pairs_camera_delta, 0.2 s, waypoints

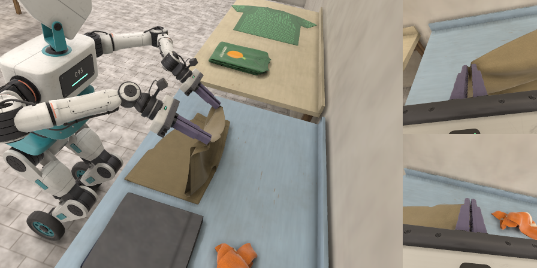R 14 12 895, 85 47 23, -16 65 -75, 3. L 64 -126 1264, 73 64 24, -29 61 -74, 10. Base. Camera 1668, 12 -74 -66

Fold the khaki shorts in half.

R: position x=+8 y=+1 z=-2 rotation rx=-0.1 ry=+1.8 rz=-6.6 grip=-3 | L: position x=+5 y=+1 z=-1 rotation rx=-1.6 ry=+3.3 rz=-4.0 grip=-4 | base forward=+0 left=+0 turn_left=+0.0
